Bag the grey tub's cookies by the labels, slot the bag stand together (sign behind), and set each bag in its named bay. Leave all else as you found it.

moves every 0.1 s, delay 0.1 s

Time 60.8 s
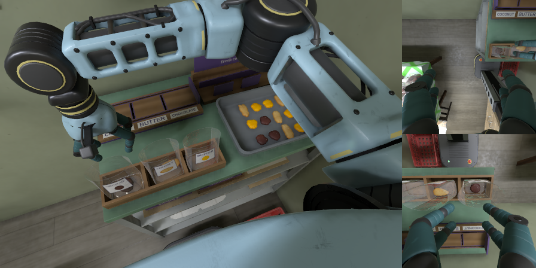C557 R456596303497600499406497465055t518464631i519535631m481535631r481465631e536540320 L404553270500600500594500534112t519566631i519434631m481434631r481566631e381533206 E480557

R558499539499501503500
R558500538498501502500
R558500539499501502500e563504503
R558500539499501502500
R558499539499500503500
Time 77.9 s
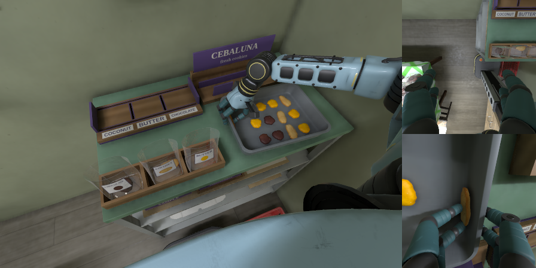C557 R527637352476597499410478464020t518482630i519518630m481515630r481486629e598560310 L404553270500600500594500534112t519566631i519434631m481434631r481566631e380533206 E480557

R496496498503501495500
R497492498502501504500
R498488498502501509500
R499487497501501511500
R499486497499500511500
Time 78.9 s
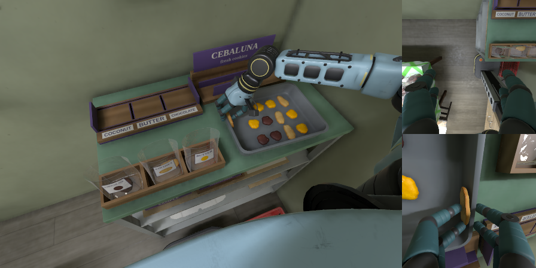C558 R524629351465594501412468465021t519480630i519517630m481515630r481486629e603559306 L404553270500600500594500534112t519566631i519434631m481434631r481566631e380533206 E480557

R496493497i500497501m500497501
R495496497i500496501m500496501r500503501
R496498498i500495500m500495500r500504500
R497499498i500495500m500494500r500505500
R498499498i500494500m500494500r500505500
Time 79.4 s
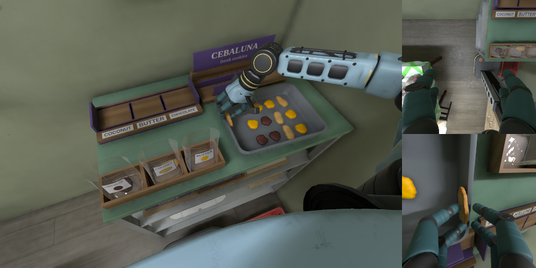C558 R522627350462593500413464465018t519478631i519512631m481510631r481489631e603559306 L404553270500600500594500534112t519566631i519434631m481434631r481566631e380533206 E480557

Ri500495500r500505500
R498499498i500495500r500504500
R498498499501500498500t500503499i500498499m500496498r500503499
R498497499502500496500t500506498i500494497m500491496r500507496
R499494499503500494500t500507498i500493496m500490495r500509495
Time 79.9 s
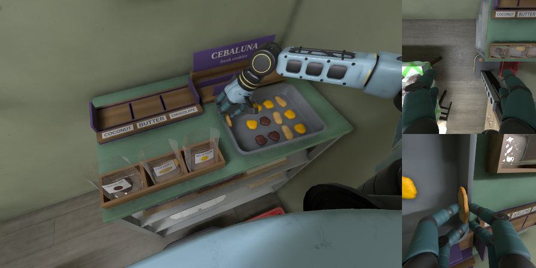C558 R522627350463593500413465465012t519479631i519506631m481506632r481493632e603559307 L404553270500600500594500534112t519566631i519434631m481434631r481566631e380533206 E480557

R499492498503500493500t500507498i500492496m500488494r500511495
R499489498503500492500t500507498i500492496m500488494r500511495
R499487498503500492500t500507498i500491496m500487493r500513494
Rt500507498m500486493
R500494499
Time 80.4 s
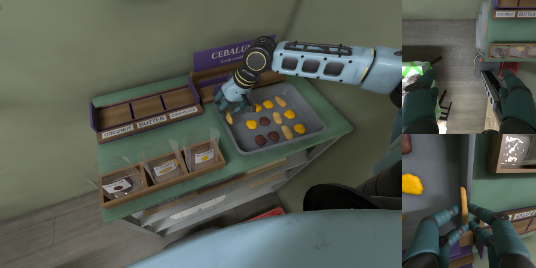C558 R521624350472596504410475464006t519481630i519504629m481505631r481493631e601557308 L404553270500600500594500534112t519566631i519434631m481434631r481566631e380533206 E480557

R500498499501500499500
hold
hold
hold
R500487498500501500500
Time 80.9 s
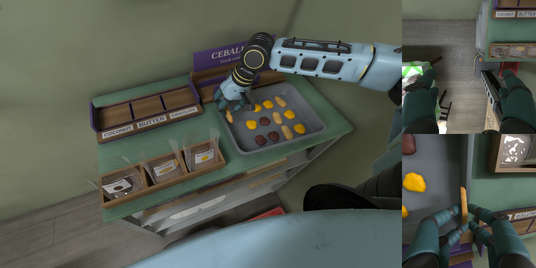C558 R521622350474596505409478464006t519482630i519504629m481505631r481493631e601557309 L404553270500600500594500534112t519566631i519434631m481434631r481566631e380533206 E480557

R499473497500502500500e500489501
R495457494500506499500
R491449489500511498500
R485447484500516497500
R481450480500520496500
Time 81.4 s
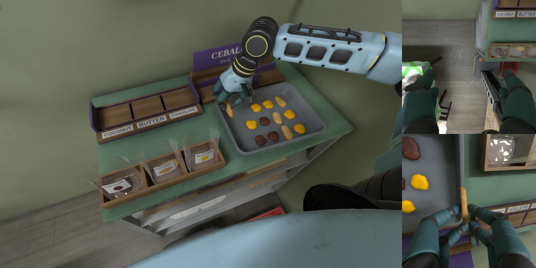C558 R519609348476597507407479471006t519482630i519504629m481505631r481493631e600552309 L404553270500600500594500534112t519566631i519434631m481434631r481566631e380533206 E480557

R479459478500523496500
R478468476500524496500
R478477476500524496500
R477482476500524496500
R477487476500524496500e469483515
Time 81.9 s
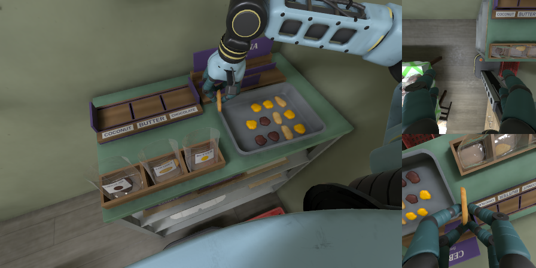C558 R511594339485598514401485502006t519482630i519504629m481505631r481493631e592546314 L404553270500600500594500534112t519566631i519434631m481434631r481566631e381533206 E480557

R477490476500524496500
R478494475500524496500
R478496475500525496500
R478498475500525496500
R478499476500524496500
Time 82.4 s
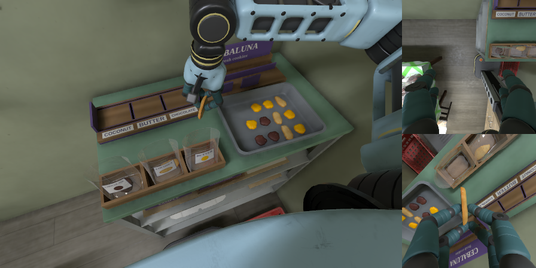C558 R502591329497598517407491536006t519482630i519504629m481505631r481493631e578540320 L404553270500600500594500534112t519566631i519434631m481434631r481566631e381533206 E480557

R478499476500524496500
R478500476500524496500
R478500476501524496500
R478500475501524496500t500508498i500493497
R478500475501524496500
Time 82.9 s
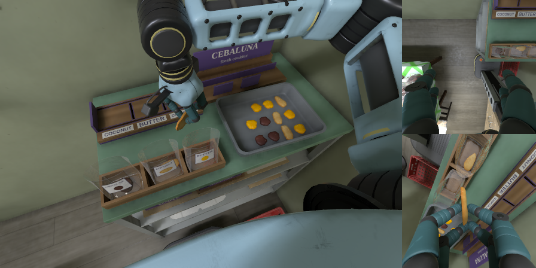C558 R492591320509598517424496565006t519482630i519504629m481505631r481493631e561537322 L404553270500600500594500534112t519566631i519434631m481434631r481566631e381533206 E480557

R478500476500524496500e459491497
R478501476500524496500e460494496
R479503476500524496500e462497495
R481511478500522497500e465502495
R483520480500520497500e470507496
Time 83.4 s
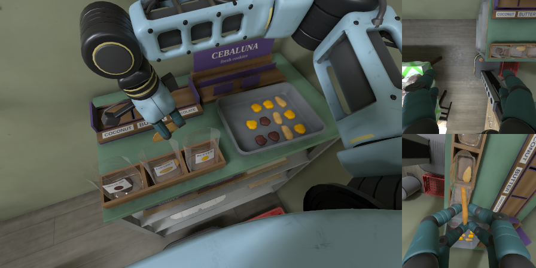C557 R483592310521597512451500587006t519482631i519504630m481505631r481493631e545535321 L404553270500600500594500534112t519566631i519434631m481434631r481566631e381533206 E480557

R489526487500513498500
R494526492500507499500
R499518497
hold
R502503499
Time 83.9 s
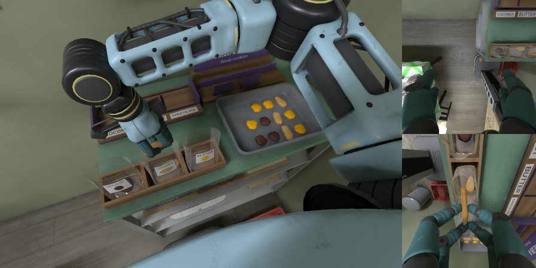C558 R479601306525596509465501594006t519482631i519504630m481505631r481493631e539538321 L404553270500600500594500534112t519566631i519434631m481434631r481566631e381533206 E480557

hold
hold
hold
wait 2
R503499500
hold
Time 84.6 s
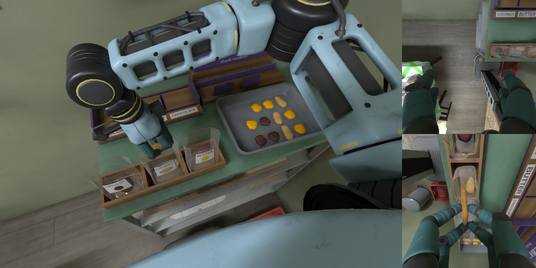C558 R479601306525596509465501593006t519482631i519504630m481505631r481493631e539538321 L404553270500600500594500534112t519566631i519434631m481434631r481566631e381533206 E480557

hold
hold
hold
Rt500504498i500496498m500493497r500507497
Rt500501500i500501500m500501500r500501500
Rt500498500i500502500m500502500r500498500
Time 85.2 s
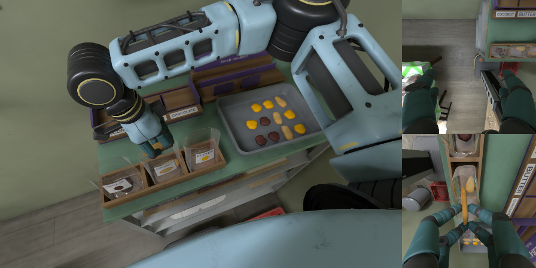C558 R480601306525596509464501593007t519482630i519506630m481506631r481493631e539538321 L404553270500600500594500534112t519566631i519434631m481434631r481566631e381533206 E480557

Rt500496500i500504500m500504500r500496500
Rt500489500i500516500m500515499r500484499
Ri500517501m500517500r500485500
Rt500497501i500513501r500488500
Rt500503500m500507500
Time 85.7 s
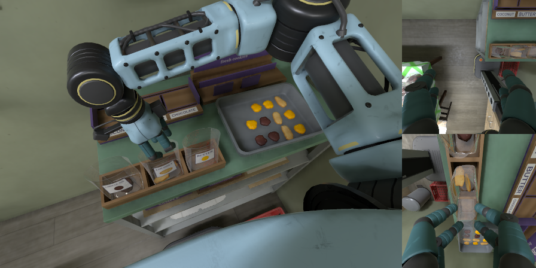C558 R480601306525596509464501593033t519472631i519521631m481521631r481478631e539538321 L404553270500600500594500534112t519566631i519434631m481434631r481566631e381533206 E480557

Rt500504500
hold
Ri500501500
hold
hold
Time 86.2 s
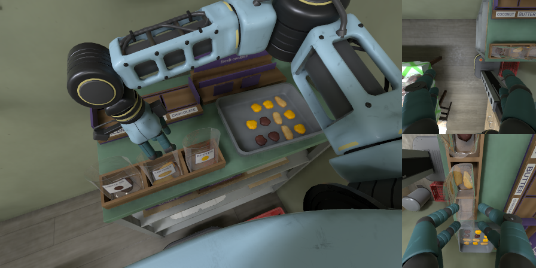C558 R480601306525596509464501593032t519476631i519524631m481524631r481476631e539538321 L404553270500600500594500534112t519566631i519434631m481434631r481566631e381533206 E480557

hold
R504490501501501500500
R509481504
R521479511501503500500
R535485519500504499500t500498500i500503500m500503500r500497500
R547492527500506498500
R555496532500506498500m500502500r500498500
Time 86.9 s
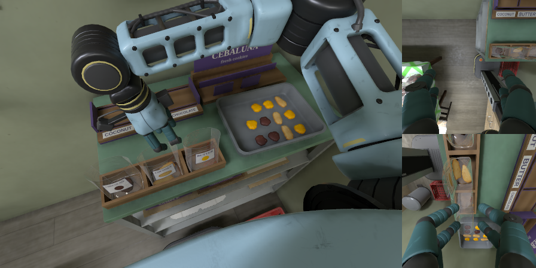C557 R485596309525596509467500594033t519475631i519524631m481525631r481476631e546536322 L404553270500600500594500534112t519566631i519434631m481434631r481566631e381533206 E480557

R558498534501507497500e555501501
R560499534501507497500e555501497
R559501534501507497500e553501493
R559504534500507497500
R559509533500507497500
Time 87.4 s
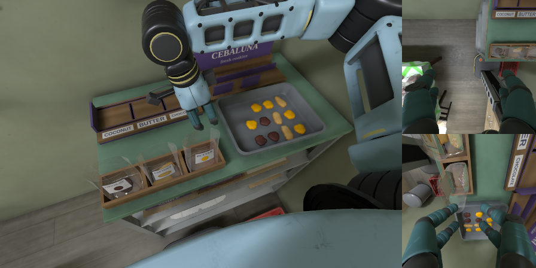C558 R509595324529596507477500597037t519474631i519527631m481526631r481474631e572537321 L404553269500600500594500534112t519566631i519434631m481434631r481566631e381533206 E480557

R558515533501507496500
R556524531501506496500
R553531530501506497500
R548538528501505497500
R544543525501505497500e524516490
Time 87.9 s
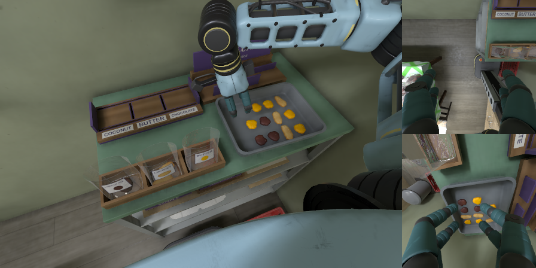C558 R532603337533594504486501599037t519474631i519527631m481526631r481474631e589543316 L404552270500600500594500534112t519566631i519434631m481434631r481566631e381533206 E480557

R539544522501504498500e517513492
R534542519501504498500
R527536515501503499500
R522529511501502499500
R514518507
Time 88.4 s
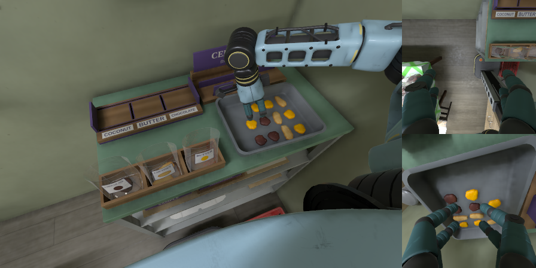C558 R546620346535594502492501600037t519474631i519527631m481526631r481474631e594549313 L404553270500600500594500534112t519566631i519434631m481434631r481566631e380533206 E480557

hold
hold
hold
R500500499
hold
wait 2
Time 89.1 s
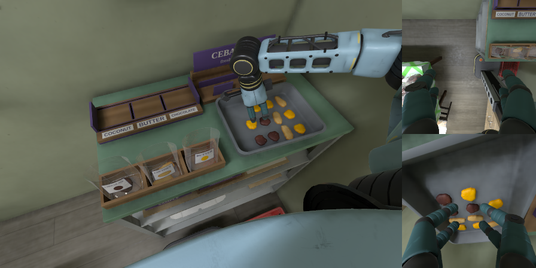C558 R549623347536593503492500600037t519474631i519527631m481526631r481474631e595550313 L404553270500600500594500534112t519566631i519434631m481434631r481566631e380533206 E480557

hold
R499500498
hold
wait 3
R506508499500501500500
R512517500500502500500
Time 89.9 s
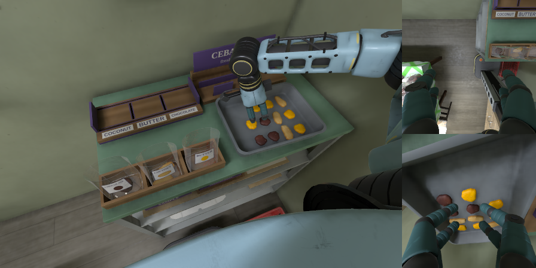C558 R548623347536593503492500600037t519474631i519527631m481526631r481474631e595550313 L404553270500600500594500534112t519566631i519434631m481434631r481566631e380533206 E480557

R513525500
R511528500501502500500
R506526499
R503522499i500499500m500498500r500501500
R501515499t500503500i500495499m500495499r500505499
